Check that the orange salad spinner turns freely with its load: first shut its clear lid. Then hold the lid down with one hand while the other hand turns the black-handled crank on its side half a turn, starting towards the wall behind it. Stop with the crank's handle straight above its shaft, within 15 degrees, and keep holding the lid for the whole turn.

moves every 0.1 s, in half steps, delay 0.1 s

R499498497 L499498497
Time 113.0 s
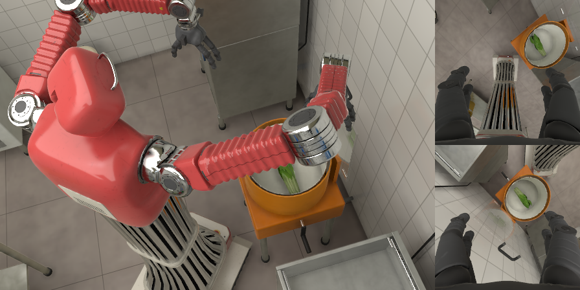C560 R546797437500600500410500543126t518426647i518574647m482574647r482426647e522703367 L444784496500600500590500457126t518574647i518426647m482426647r482574647e363725505

R503500499506496502500t500504500i500496500m500496500r500504500 L501500498t500496500i500504500m500504500r500496500
R507502498514492503500t500507500i500493500m500493500r500507500 L503502497t500493500i500508500m500508500r500492500
R512504496522486503500t500510500i500491500m500491500r500509500 L506504496t500490500i500510500m500510500r500490500
R515506493528482503500t500510500i500490500m500490500r500510500 L508504496501500498500t500490500i500510500m500510500r500490500
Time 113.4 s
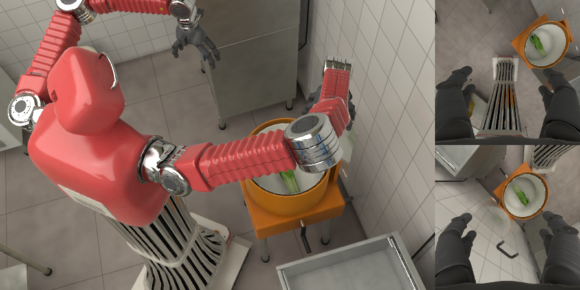C560 R547797438498600506408496539120t518432647i518568647m482568647r482432647e523705364 L445785496500600500590500457120t518568647i518432647m482432647r482568647e363725505

R517506493533480503500t500508500i500490500m500490500r500510500 L508506496t500492500i500510500m500510500r500490500
R516508495534482501500t500506500i500490500m500490500r500510500 L508506496t500494500i500510500m500510500r500490500
R516508497532482498500t500505500i500489500m500489500r500511500 L508506496498498499500t500494500i500511500m500511500r500489500
R516508497533482496500t500506500i500489500m500489500r500511500 L508508496499498497500t500494500i500511500m500511500r500489500
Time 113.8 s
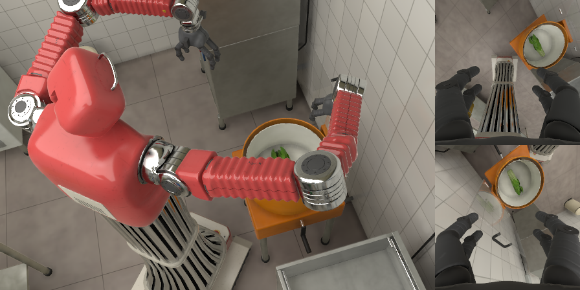C560 R551800437494594532403486521094t518444647i518553647m482553647r482447647e526722345 L447787496501600500591499458094t518556647i518447647m482447647r482553647e365727505

R516508497531482496500t500507500i500489500m500489500r500511500 L510510497t500493500i500511500m500511500r500489500
R514508496532482494500t500508500i500489500m500489500r500511500 L510510495t500493500i500511500m500511500r500489500
R515506494533484490500t500508500i500489500m500489500r500511500 L512510496t500492500i500511500m500511500r500489500
R515506493534486488500t500508500i500490500m500490500r500510500 L512512496499498497500t500492500i500511500m500511500r500489500
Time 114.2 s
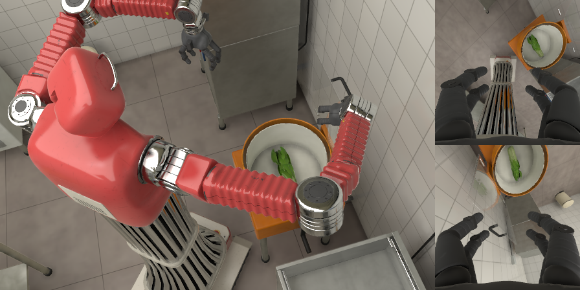C560 R554802438492584553401488505071t518453647i518540647m482540647r482460647e524728336 L450789495502600500591498458071t518547647i518460647m482460647r482540647e367729504

R515506493532488486500t500508500i500495500m500495500r500505500 L512512496t500491500i500512500m500512500r500488500
R515508493532488481500t500508500i500496500m500496500r500504500 L512512496t500491500i500512500m500512500r500488500
R513506492529490478500t500504500 L512512496501500498500t500491500i500512500m500512500r500488500
R512506489527494477500t500505500 L512512496499498497500t500490500i500505500m500505500r500495500
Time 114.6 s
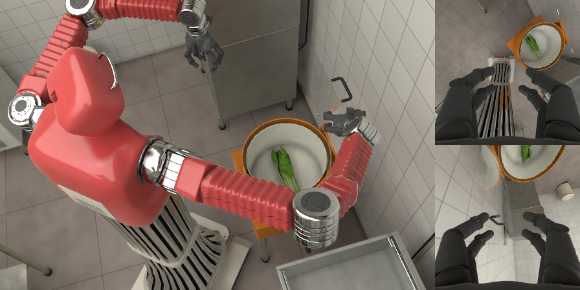C560 R558803437496570571400500495056t518462647i518534647m482534647r482466647e521729330 L453793495503600499591497459046t518536647i518474647m482474647r482526647e369731504

R510504491526500475500t500502499i500497499m500497499r500503499 L512512496499498497500t500490500i500505500m500505500r500495500
R508504490525504470500t500507499i500491498m500491498r500509498 L512512496t500489500
R504504489519508469500t500503500i500500499m500500499r500500499 L510512495501500498500t500494500
R501504490515514469500t500501500i500503500m500503500r500497500 L510512495t500499499i500502499m500502499r500498499
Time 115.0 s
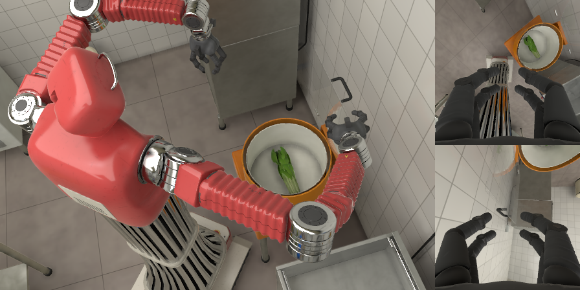C560 R560804436511556582402522499045t518468646i518528646m482528646r482472646e518733323 L455796494504600498591495460029t518523647i518479647m482479647r482521647e371733503

R500504494508518471500 L510512495499498497500t500498500i500500499m500500499r500500499
R499504497502522471500i500502501m500502501r500498501 L510510497
R500504500496520473500 L509508499i500499500m500499500r500501500
R499504502492518480500 L507506498501500498500t500499500
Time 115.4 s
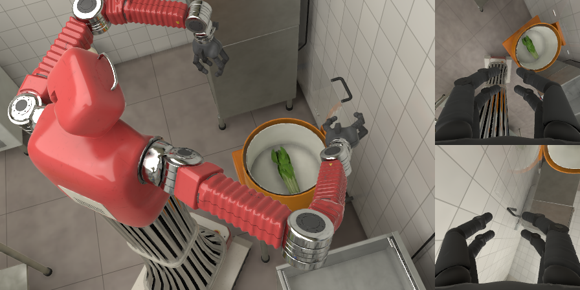C560 R561805435532549581409539512050t518467646i518533646m482533646r482467646e517733322 L457798493506600498592494461027t518522647i518479646m482479646r482521646e372734503

R501506503488516485500 L505504498
R503508503481514487500e516478535 L505504498
R504510506474512491500e516486533 L508506496499500497500
R506512508470510494500 L508506496
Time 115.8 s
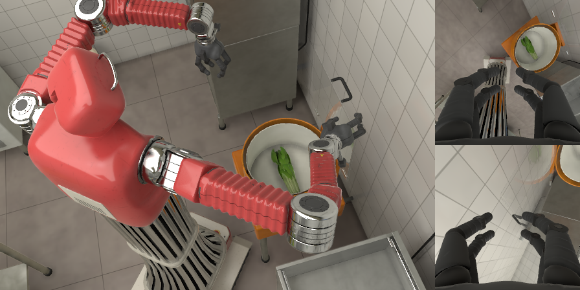C560 R562807436547555569416552516050t518467646i518533647m482533647r482467647e521726330 L459800493507600498592493461027t518521647i518479646m482479646r482521646e374736502

R508512509465508497500 L507506498
R508512509465506498500 L505506498
R505510510470502502500 L505504498500498500500
R502506507478500503500 L503502497
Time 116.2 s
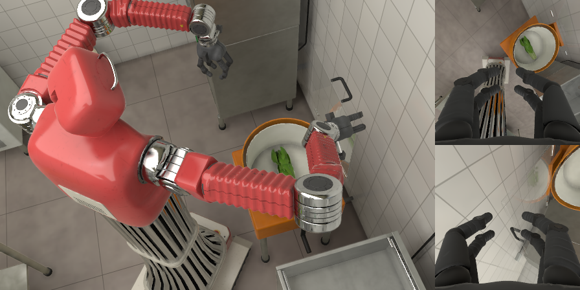C560 R564811437550569551417556506050t518467646i518533647m482533647r482467647e524723340 L461802493507600497592492461027t518521647i518479646m482479646r482521646e375737502

L501500496
R500498500
R501496498500500500500
hold
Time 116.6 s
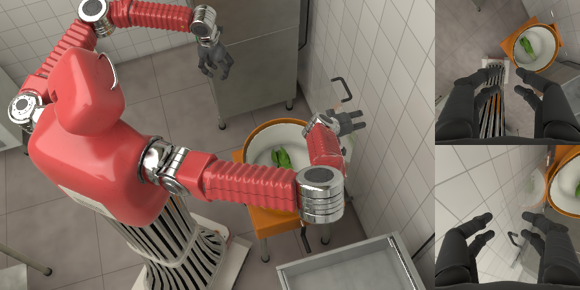C560 R564811438550572548417555503050t518467646i518533647m482533647r482467647e525722342 L461802492507600497592492461027t518521647i518479646m482479646r482521646e375737502

hold
R498498499
hold
L499496497
L499494497
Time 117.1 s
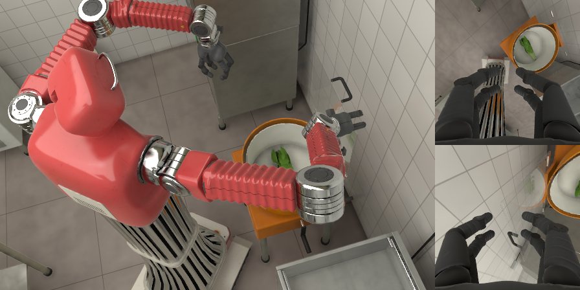C560 R564811438550572548417555503050t518467646i518533647m482533647r482467647e525722342 L461802492507600498592492461027t518521647i518479646m482479646r482521646e375737502

hold
hold
hold
R504512501t500502500i500497500m500497500r500503500
R509528505t500505500i500495500m500495500r500505500
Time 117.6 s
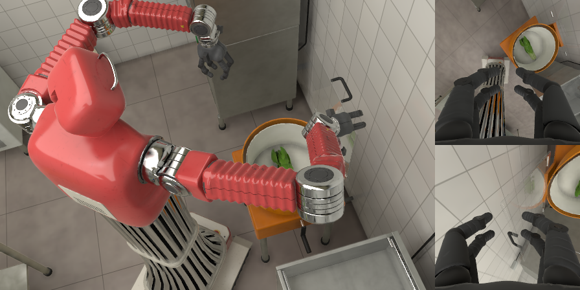C560 R564812438550572548417555503050t518467646i518533647m482533647r482467647e525724342 L461802492507600498592492461027t518521647i518479646m482479646r482521646e375737502

R513534506i500495500m500495500r500505500
R513534506t500505500i500495500m500495500r500505500
R509532505t500505500i500495500m500495500r500505500
R507524504t500505500i500495500m500495500r500505500
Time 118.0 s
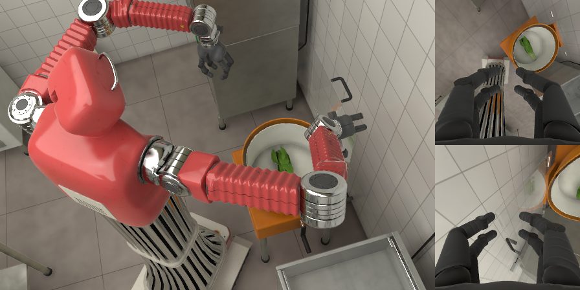C560 R567820440550572548417555503038t518473646i518527647m482527647r482473647e528734342 L461802492507600497592492461027t518521647i518479646m482479646r482521646e375737502

R504514501t500504500i500495500m500495500r500505500
Rt500504500i500495500m500495500r500505500
Rt500504500i500495500m500495500r500505500
Rt500504500i500495500m500495500r500505500
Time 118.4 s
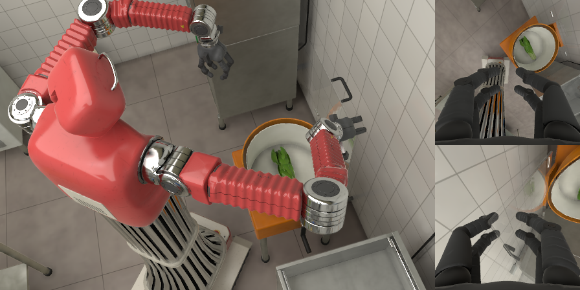C560 R568823440550572548417555503027t518479646i518521647m482521647r482479647e528738342 L461802492507600498592492461027t518521647i518479646m482479646r482521646e375737502

Rt500504500i500495500m500495500r500505500
R496496499499500502500t500499500i500495500m500495500r500505500
R475498493499494504500i500494500m500494500r500506500 L501502496501500498500
R450502487497488508500i500494500m500494500r500506500 L505506498499500497500
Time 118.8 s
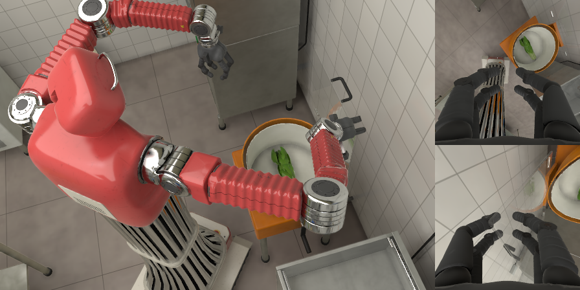C560 R567822440549573548416555503020t518480647i518515647m482515647r482485647e528735342 L461802492507600498592492461027t518521647i518479646m482479646r482521646e375737502

R422508480495484509500i500494500m500494500r500501500 L505506498
R405514474492482510500i500494500m500494500r500501499 L506506496499498497500
R398524471492480510500i500494500m500494500 L508508494
R399530474491480508500t500504499i500494497m500494497r500511496 L508510494501498498500
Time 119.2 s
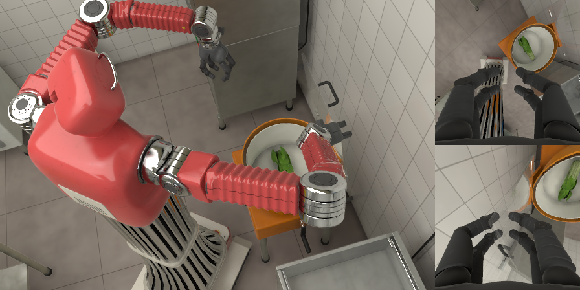C560 R550825436538577550413549490013t518479647i518508647m482508647r482482648e526727342 L463804492509600497592490462027t518521647i518479646m482479646r482521646e376738502

R399538474490482505500t500513496i500484491m500484491r500523491 L510512495
R405544476491484501500t500520491i500475483m500475483r500533483 L510512495499498497500
R408550477492486499500t500518492i500472482m500472482r500535481 L512512496
R410556478492488497500 L513514494499498497500
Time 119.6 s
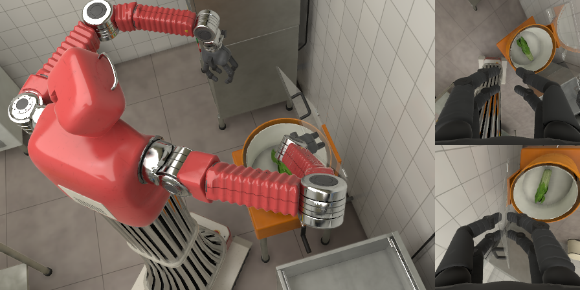C560 R529835430530581550414546476004t518486644i518505645m482505645r482486646e527734341 L465807491510599496592489464027t518521647i518479646m482479646r482521646e378741501

R412564478491488495500t500515493i500472481m500472481 L513516494499498496500
R416570480492488493500r500532483 L514516496
R424574482492492491500i500470480m500470480 L514514496499498497500
R426582483491492489500 L513516494499498497500
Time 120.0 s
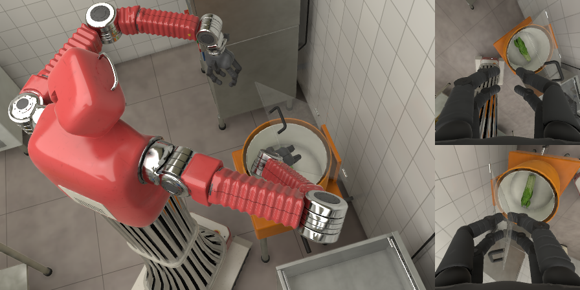C560 R511849425530583548419548467003t518487644i518506646m482506646r482487645e526758337 L468811490512599496593487465027t518521647i518479646m482479646r482521646e380743500

R429588484492494487500 L513516494499498496500
R438590485495494484500t500512495i500469479m500469479r500530485 L513514494
R443596487496496482500 L512516496499498497500
R449598489496498482500 L512516496499498497500
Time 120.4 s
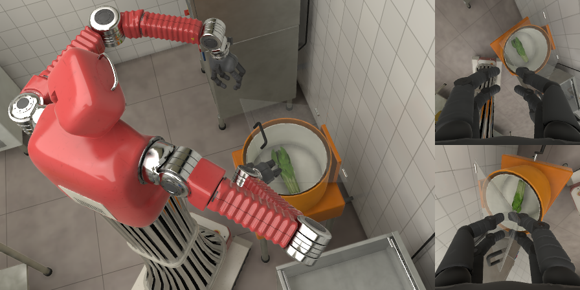C560 R498866422537581546425555463003t518489643i518508647m482508647r482488645e518781334 L471814489514599496593485466027t518521647i518479646m482479646r482521646e381745499

R455602491494498479500t500510496m500467478r500529486 L512514496499498497500
R461606491495498477500 L512514496499498496500
R467608493498500476500 L510514495
R472604495500500477500t500508496i500466476m500465476r500528487 L508512496499498497500
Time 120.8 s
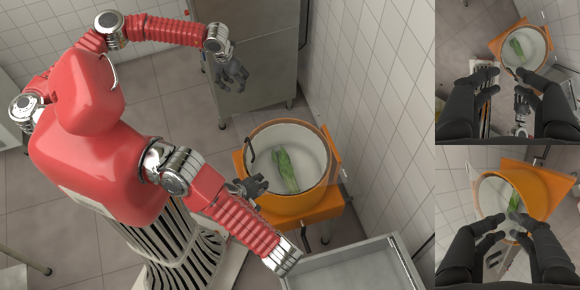C560 R489890420551572547437569463004t518490643i518510648m482510648r482488644e496808333 L474818488517598495593482467027t518521647i518479646m482479646r482521646e384749498

R480590495498500480500 L510510497
R486572497497500484500 L510510497499498497500
R490556499498502489500 L508510496
R492544499496502492500t500507497i500465475m500465475r500528488 L505508498501498498500
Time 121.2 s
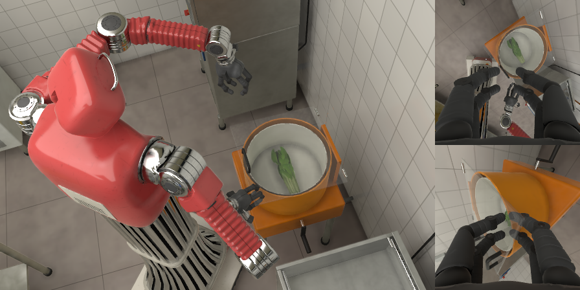C560 R487907419562561550450579466004t518490643i518509648m482510648r482488644e483819338 L477821487518598494593481469027t518521647i518479646m482479646r482521646e385751496

R492532499495502496500 L505506498
R492522499494502500500t500507498r500528490 L505506498
R494512500
R494510500492500504500 L500500500499500497500
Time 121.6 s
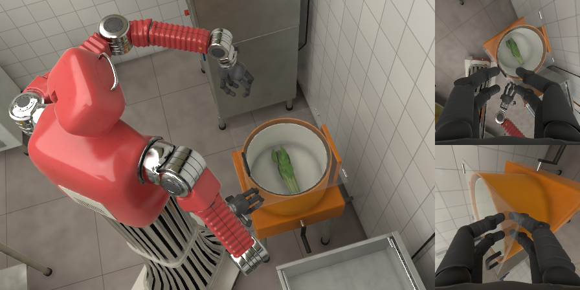C560 R486912419566556550455583467004t519489643i518509648m482509648r482487644e480822340 L478823487519598495593481469027t518521647i518479646m482479646r482521646e386752496

L500498500
Ri500465474m500465474r500528489
hold
hold
L499498504
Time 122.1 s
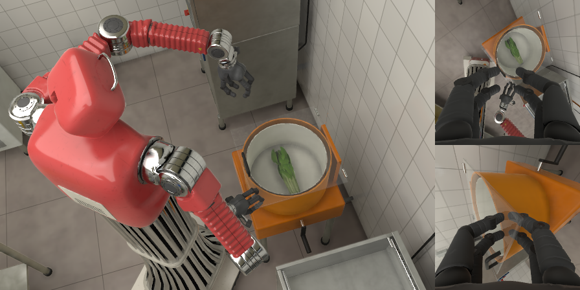C560 R486912419566555551455583467004t519488643i518508648m482509647r482486644e479822340 L478823486520598494593479470027t518521647i518479646m482479646r482521646e386752496

Ri500465473r500528490
hold
hold
R496506501t500504499i500480489m500480489r500514497 L503502499
R498502499t500501500i500500501m500500501r500501500 L505506498500498500500
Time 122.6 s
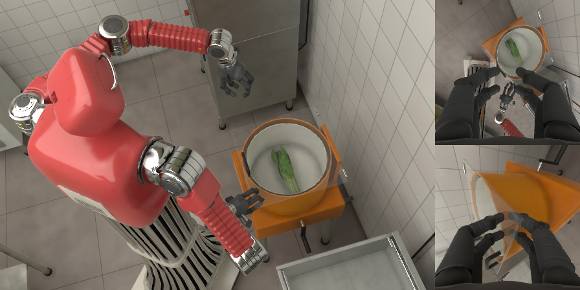C560 R486912419566555551455583467004t519488643i518508648m482509648r482486644e480822340 L478823487520598494593479470027t518521647i518479646m482479646r482521646e386752496

R500498500494502506500t500499500i500501500m500501500r500500501 L507508498
R499494497r500499500 L508508496499498497500
R490494486t500499500i500500499m500500499r500498500 L508508494
R481494470497504503500t500498500m500500499 L508508494499498497500
